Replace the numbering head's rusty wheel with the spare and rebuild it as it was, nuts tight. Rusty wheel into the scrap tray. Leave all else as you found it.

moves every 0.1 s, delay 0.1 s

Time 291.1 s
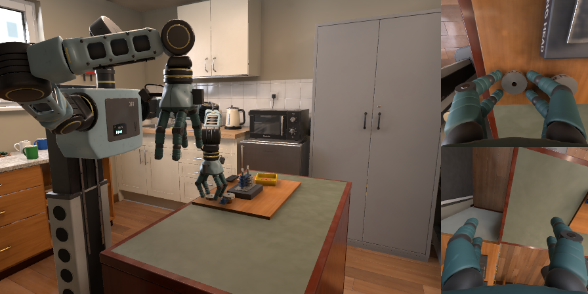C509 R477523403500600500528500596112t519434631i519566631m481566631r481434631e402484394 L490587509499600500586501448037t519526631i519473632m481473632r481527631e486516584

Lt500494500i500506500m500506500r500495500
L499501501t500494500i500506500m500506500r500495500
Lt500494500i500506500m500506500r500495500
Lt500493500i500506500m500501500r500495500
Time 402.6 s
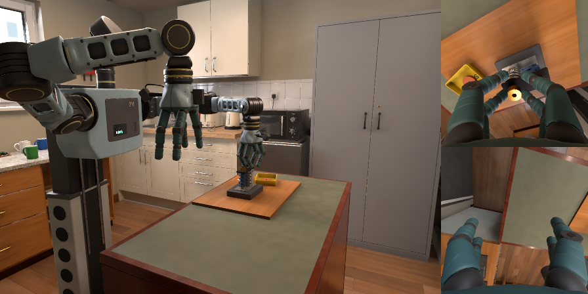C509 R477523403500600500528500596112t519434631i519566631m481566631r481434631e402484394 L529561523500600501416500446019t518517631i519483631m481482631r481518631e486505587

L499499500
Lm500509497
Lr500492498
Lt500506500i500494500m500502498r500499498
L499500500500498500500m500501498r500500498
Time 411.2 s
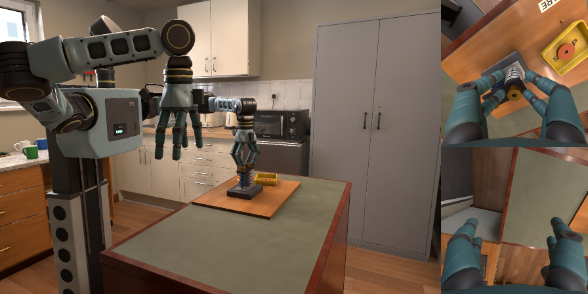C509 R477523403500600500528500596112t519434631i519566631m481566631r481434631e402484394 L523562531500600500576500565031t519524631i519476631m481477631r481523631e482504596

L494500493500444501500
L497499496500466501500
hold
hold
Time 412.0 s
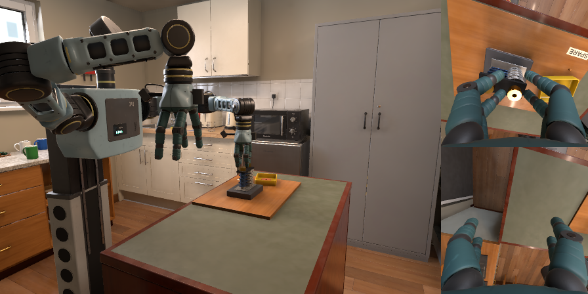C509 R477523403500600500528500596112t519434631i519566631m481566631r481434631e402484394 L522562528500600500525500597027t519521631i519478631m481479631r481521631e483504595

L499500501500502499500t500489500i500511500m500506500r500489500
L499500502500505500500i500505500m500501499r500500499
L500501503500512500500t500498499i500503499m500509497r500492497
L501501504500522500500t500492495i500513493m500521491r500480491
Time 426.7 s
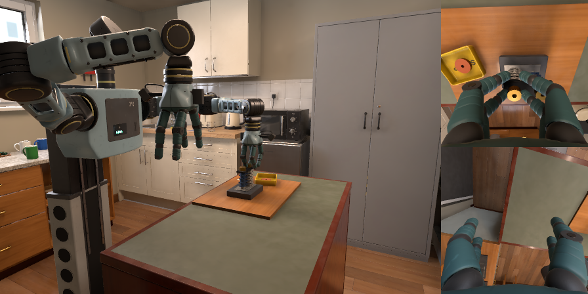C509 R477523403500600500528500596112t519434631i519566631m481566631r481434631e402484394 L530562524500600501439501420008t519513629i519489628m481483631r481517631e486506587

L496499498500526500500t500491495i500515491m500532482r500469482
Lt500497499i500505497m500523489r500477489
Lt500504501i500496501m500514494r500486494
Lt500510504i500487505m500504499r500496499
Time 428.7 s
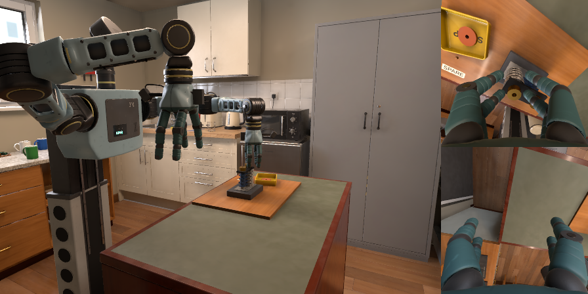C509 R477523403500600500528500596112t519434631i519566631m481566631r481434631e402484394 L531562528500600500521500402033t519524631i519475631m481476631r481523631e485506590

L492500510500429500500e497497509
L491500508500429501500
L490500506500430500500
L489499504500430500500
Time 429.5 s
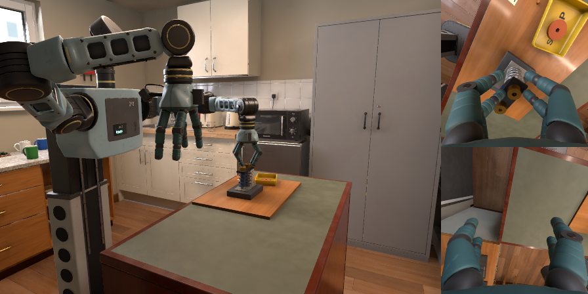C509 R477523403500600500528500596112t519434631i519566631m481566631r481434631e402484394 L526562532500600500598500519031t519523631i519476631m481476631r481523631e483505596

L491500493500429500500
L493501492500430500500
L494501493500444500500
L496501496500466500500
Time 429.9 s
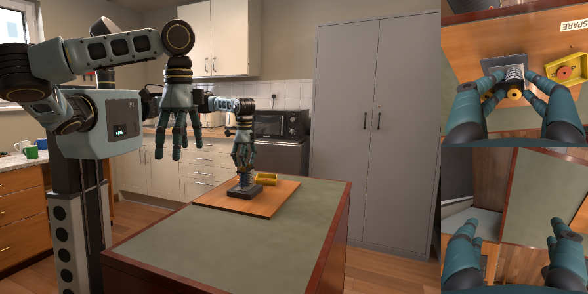C509 R477523403500600500528500596112t519434631i519566631m481566631r481434631e402484394 L523562529500600500553500585031t519523631i519476631m481476631r481523631e483504595

hold
hold
hold
Lt500499500i500501500m500501500r500499500
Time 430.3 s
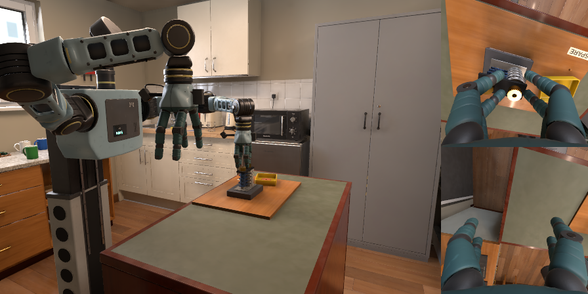C509 R477523403500600500528500596112t519434631i519566631m481566631r481434631e402484394 L522562528500600500525500597031t519523631i519476631m481476631r481523631e483504595

Lt500488500i500512500m500512500r500488500
L499500501500501500500
L499500501500502500500t500489500i500511500m500511500r500489500
L499500502500505500500t500498498i500506497m500508497r500492497
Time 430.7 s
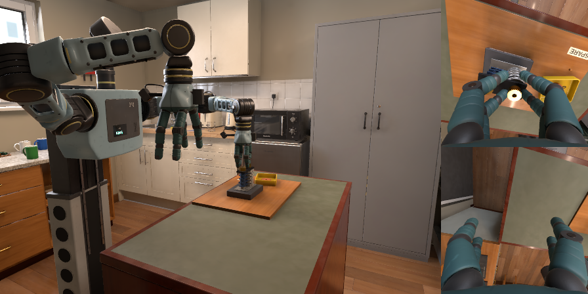C509 R477523403500600500528500596112t519434631i519566631m481566631r481434631e402484394 L522562528500600500526500597012t519514631i519485631m481482632r481518632e483504595

L500500503500512500500t500492494i500515491m500520489r500479489
L501500504500522500500t500485490i500526483m500532480r500467480
L503500506500540500500t500484490i500525483m500535478r500465478
L504499508500555500500t500490494i500516490m500531482r500469482
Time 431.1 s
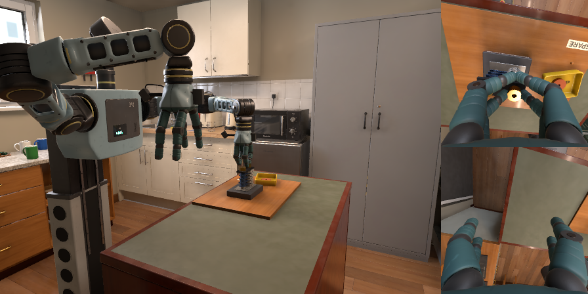C509 R477523403500600500528500596112t519434631i519566631m481566631r481434631e402484394 L522562529500600500547500588000t519507626i519497625m481483631r481516631e483505595

L507499508500566500500t500497499i500506497m500522490r500478489
L508499507500570500500t500504501i500497501m500513494r500487494
L510499505500571500500t500510504i500487505m500503499r500497499e501499497
L510499503500572500500i500487504m500503499r500498499e502499495
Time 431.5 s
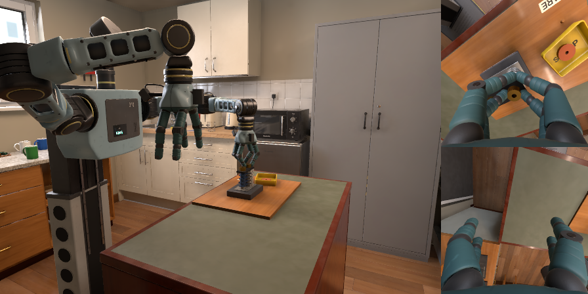C509 R477523403500600500528500596112t519434631i519566631m481566631r481434631e402484394 L525562532500600500596500529001t519511628i519494626m481482631r481517631e483506595

L510499500500572500500t500503501i500495502m500509497r500491497e503499492
L510500498500572500500t500489495i500514493m500524489r500477489e503501491
L509500496499571500500t500479489i500529483m500535480r500466480e504500489
L508499494499571500500m500535480r500466480
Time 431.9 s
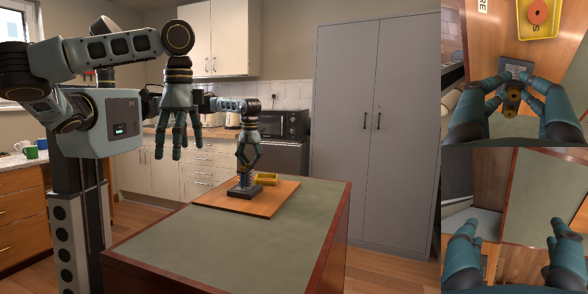C509 R477523403500600500528500596112t519434631i519566631m481566631r481434631e402484394 L529563531499600500590501457001t519510627i519493626m481483631r481516630e483505594

L506499492499572499500t500491496i500514492m500531483r500470483
L505499491500572499500t500498499i500505497m500523489r500478489
L502499490500572499500t500504502i500496502m500513495r500487495
L500499490500571500500t500510504i500486505m500503499r500497499
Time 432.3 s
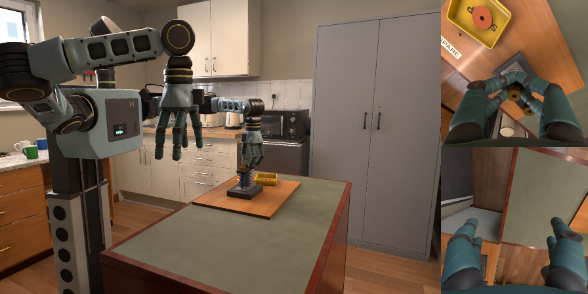C509 R477523403500600500528500596112t519434631i519566631m481566631r481434631e402484394 L531563528499600501528501404000t519508626i519496625m481483630r481516630e485505590

L498499490499571500500t500510504i500486505m500502499r500498499
L496499490499571500500t500503501i500495502m500509497r500491497
L493499491499572500500t500489495i500515493m500523490r500477490
L492499493500568500500t500479489i500529483m500535480r500465480
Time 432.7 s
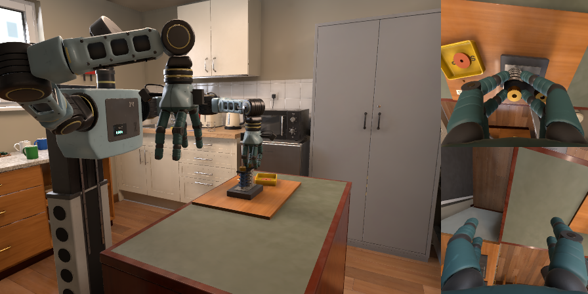C509 R477523403500600500528500596112t519434631i519566631m481566631r481434631e402484394 L530563524500600500440500420009t519514629i519488628m481483630r481517631e486506587

L493499496500548500500i500526484
L496499498500526500500t500492496i500514492m500531483r500469483
L498499500t500498500i500504498m500522490r500477490
Lt500505502i500495502m500513495r500486495
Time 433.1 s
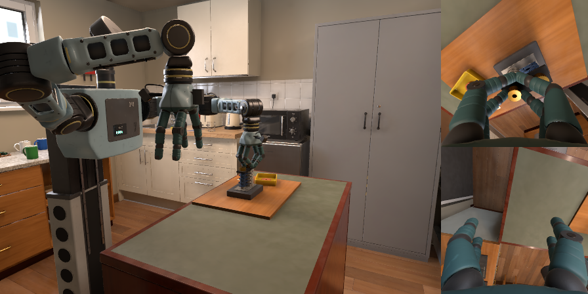C509 R477523403500600500528500596112t519434631i519566631m481566631r481434631e402484394 L529563523500600501412500452000t519507626i519497624m481484630r481517631e486506587

Lt500511504i500486505m500503499r500496499
Li500486505m500502499r500497499
Lt500502501i500496501m500510496r500489496
Lt500488495i500516492m500524489r500475488
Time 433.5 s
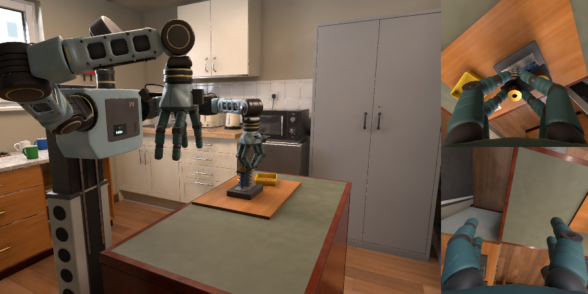C509 R477523403500600500528500596112t519434631i519566631m481566631r481434631e402484394 L529562523500600500412500453016t519517630i519485629m481482631r481518631e486506586

Lt500479490i500529483m500534480r500465479
Lt500485493i500522488m500530484r500469483
L499498501t500502500i500500501m500515493r500485493
L499493501t500515505i500482507m500498500r500502500
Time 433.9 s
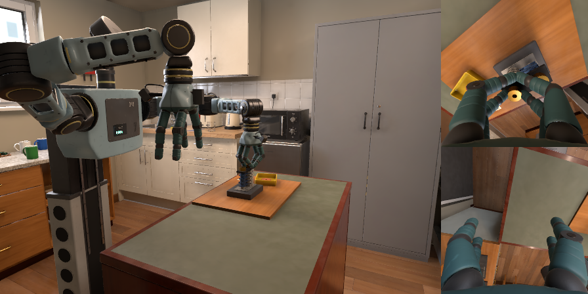C509 R477523403500600500528500596112t519434631i519566631m481566631r481434631e402484394 L529563523500600500412500453000t519508626i519497624m481484630r481517630e486506586

L499486501t500519505i500477507m500492501r500507501
L497471502500494500500t500515504m500491501r500507501
L495455504500486500500i500488503r500507501e498480502
L490451507500471500500t500501500i500496501m500497500r500503500e497477505
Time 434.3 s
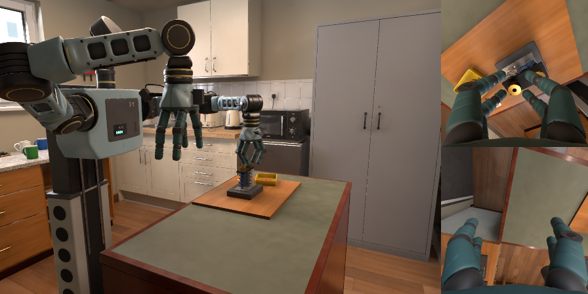C509 R477523403500600500528500596112t519434631i519566631m481566631r481434631e402484394 L529557523500600500413500450032t519525631i519477630m481477631r481523631e486505587

L486456511500454500500
L483471513500447500500r500499500
L484486513500450500500
L488507510500462500500t500499500i500501500
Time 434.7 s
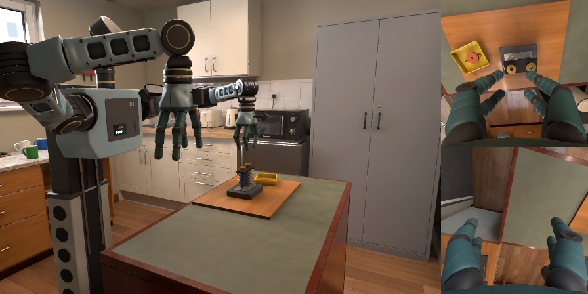C509 R477523403500600500528500596112t519434631i519566631m481566631r481434631e402484394 L524543527501600500454500411034t519525631i519475631m481476631r481524631e483498592

L493530507500476501500
L496545503500488501500
L498550502500495501500
L498541501
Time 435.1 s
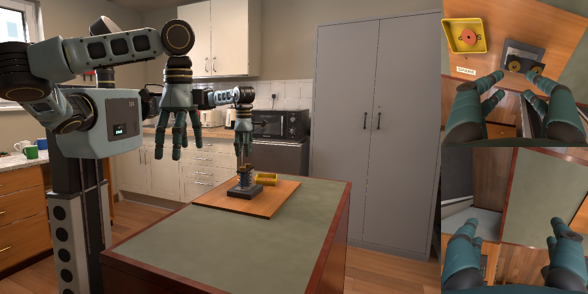C509 R477523403500600500528500596112t519434631i519566631m481566631r481434631e402484394 L522555528500600500474500403033t519524631i519476631m481476631r481524631e483503594

L498528501
L498514501
hold
L499501500
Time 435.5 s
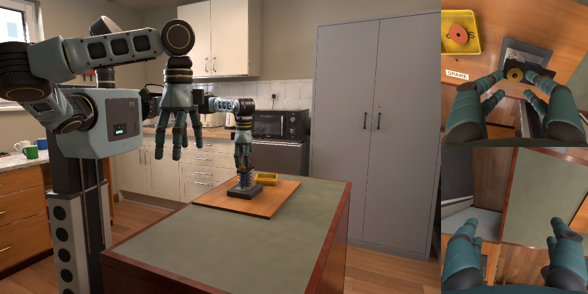C509 R477523403500600500528500596112t519434631i519566631m481566631r481434631e402484394 L522562528499600500475500403033t519524631i519476631m481476631r481524631e483505595

hold
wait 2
Lt500494500i500507500m500507500r500492500
Lt500489500i500512500m500512500r500487500
Lt500489500i500512500
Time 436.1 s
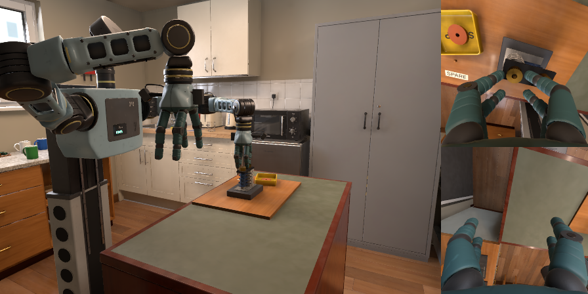C509 R477523403500600500528500596112t519434631i519566631m481566631r481434631e402484394 L522562528499600500474500403027t519522631i519478631m481478631r481521631e483506594

L499500501500501500500t500493500i500505500m500507500r500494499
Lt500501499i500500499m500505500r500496499
L500500502500504500500t500491497i500516494m500511496r500487495
L500500503500511500500t500474487i500539477m500533479r500466478
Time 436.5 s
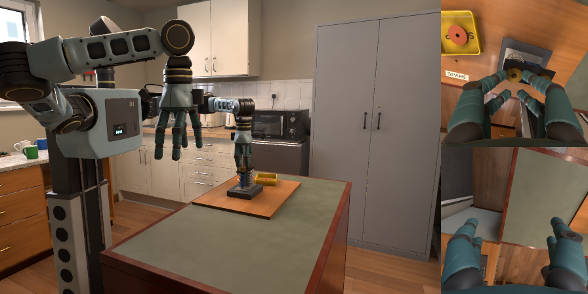C509 R477523403500600500528500596112t519434631i519566631m481566631r481434631e402484394 L522562528500600500474500404021t519518631i519481632m481488631r481512631e483505594

L501500505500522500500t500462475i500552455m500545458r500455457
L502500506500534500500t500459469i500553447m500542453r500458452
L503500507500543500500t500460470m500542454r500459454
L505499507500549500500t500461471e498498503
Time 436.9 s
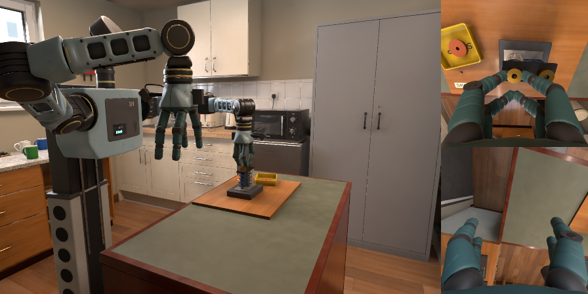C509 R477523403500600500528500596112t519434631i519566631m481566631r481434631e402484394 L522562529500600501448500414016t519515630i519484631m481494628r481503627e483506595

L506499507499551500500e499498502
L507499506499551500500e500498500
L507499505499549500500
L505499503500535500500
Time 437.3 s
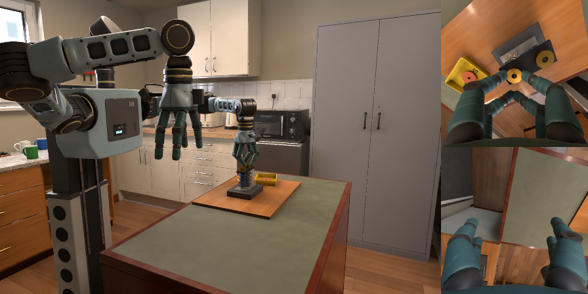C509 R477523403500600500528500596112t519434631i519566631m481566631r481434631e402484394 L525562531500600500407500464016t519515630i519484631m481494628r481503627e483505596

hold
hold
hold
hold
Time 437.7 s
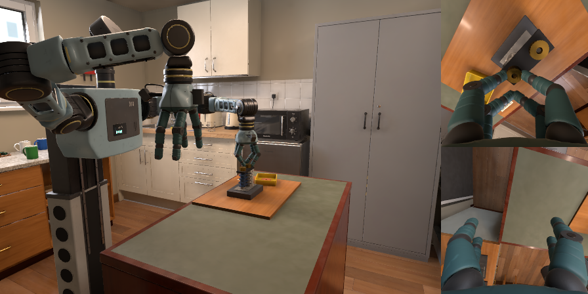C509 R477523403500600500528500596112t519434631i519566631m481566631r481434631e402484394 L525562532500600501402501480016t520515630i519484631m481494628r481503627e483505595

L501499501499509500500
L502500501499516500500
L502500501499515500500
L501499501500509500500
hold
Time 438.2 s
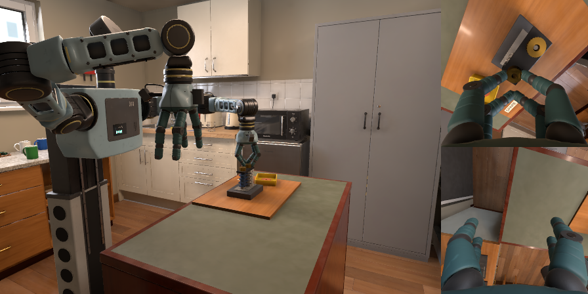C509 R477523403500600500528500596112t519434631i519566631m481566631r481434631e402484394 L526563532501600500400501492016t520515630i519484631m481494628r481503627e483505595

hold
hold
L501499501499509501500
L503499501499516501500
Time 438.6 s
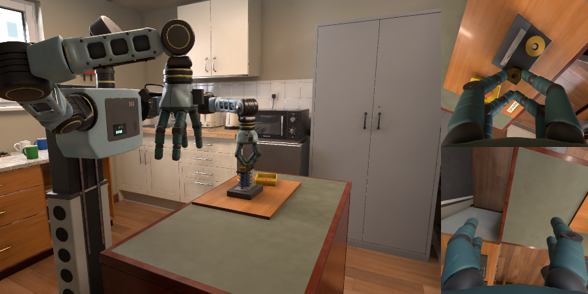C509 R477523403500600500528500596112t519434631i519566631m481566631r481434631e402484394 L526562532501600501400501495016t520515630i519484631m481494628r481503627e483505595

L502499500500516501500
L501499500
hold
hold
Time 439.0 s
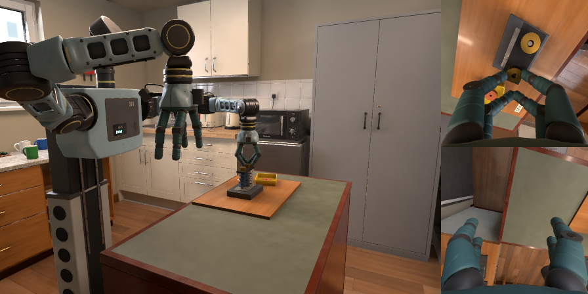C509 R477523403500600500528500596112t519434631i519566631m481566631r481434631e402484394 L527562532500600501401500510016t520515630i519484631m481494628r481503627e483506595

hold
L501500500499507500500
L502500500499512500500
L502500500499512500500t497461472i501552447
Li501552447
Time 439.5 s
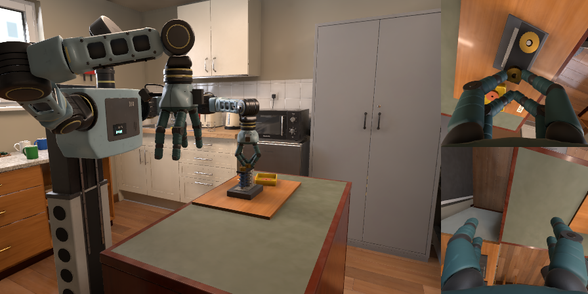C509 R477523403500600500528500596112t519434631i519566631m481566631r481434631e402484394 L527562532501600500401501516016t520515630i519484631m481494628r481503627e483506595

Li501552447
Lt499461472i501552447
L500499501i501552447
Li501552447
Lt499477489i501535479m500526481r500474481
Lt499500500i500499500m500499500r500499500
L500495500t499502500i500498500m500498500r500502500
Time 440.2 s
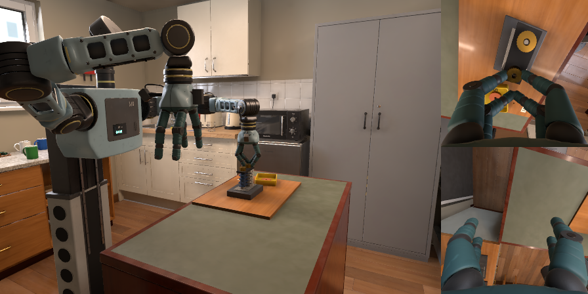C509 R477523403500600500528500596112t519434631i519566631m481566631r481434631e402484394 L527562532501600500402501521016t520516630i519484631m481494628r481503627e483506595

L499488500t499504500i500496500m500496500r500504500
L497474502500501500500t499509500i500490500m500487501r500516501
L492458505t499524499i500478499m500474502r500529502
L482449511t500530500i500472500m500464503r500538503
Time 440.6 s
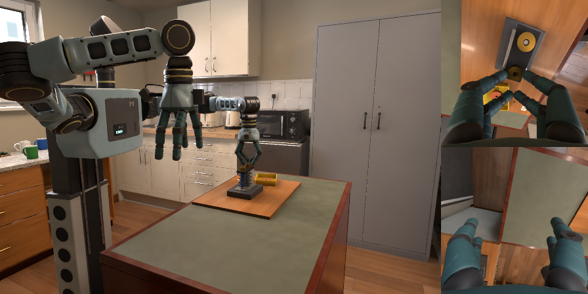C509 R477523403500600500528500596112t519434631i519566631m481566631r481434631e402484394 L528559532501600500402501522026t519521631i519479632m481489629r481508628e483505595

L469450519t500521500r500531502
L457458527m500481500
L448466532i500495499e476489538
L450474531
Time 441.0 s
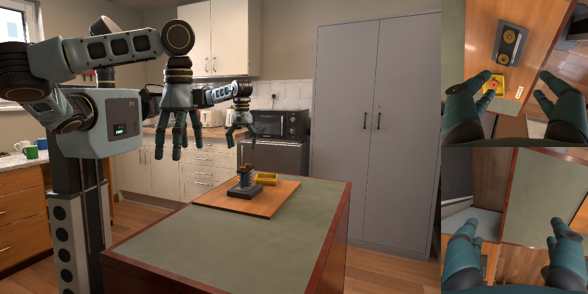C509 R477523403500600500528500596112t519434631i519566631m481566631r481434631e402484394 L519543537501600500403501522078t519548631i519454632m481456632r481544631e479499602

L457482526r500502500
L471488517m500499500
L484494510
L493497504
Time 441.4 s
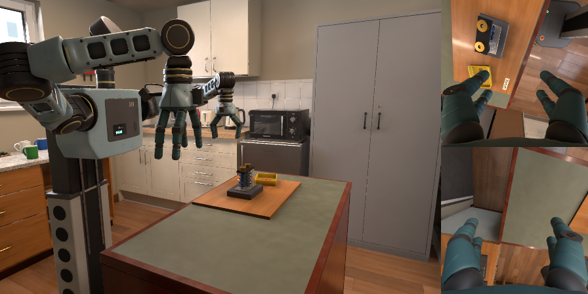C509 R477523403500600500528500596112t519434631i519566631m481566631r481434631e402484394 L505536546502600499403502522080t519548631i519452631m481453631r481547631e471498613

hold
hold
hold
hold
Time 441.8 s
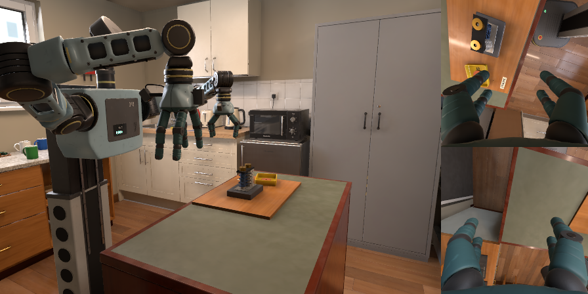C509 R477523403500600500528500596112t519434631i519566631m481566631r481434631e402484394 L504535547501600500403501522080t519548631i519452631m481452631r481548631e471498614

hold
hold
hold
hold
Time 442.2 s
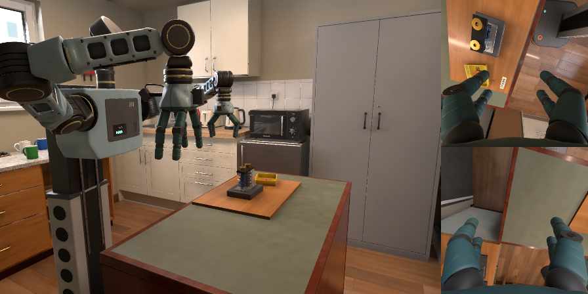C509 R477523403500600500528500596112t519434631i519566631m481566631r481434631e402484394 L503535547500600500403500522080t519548631i519452631m481452631r481548631e471498614

hold
hold
hold
hold
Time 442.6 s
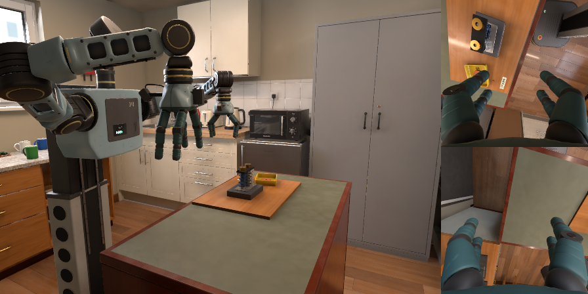C509 R477523403500600500528500596112t519434631i519566631m481566631r481434631e402484394 L503535547500600500402500522080t519548631i519452631m481452631r481548631e471498614

done
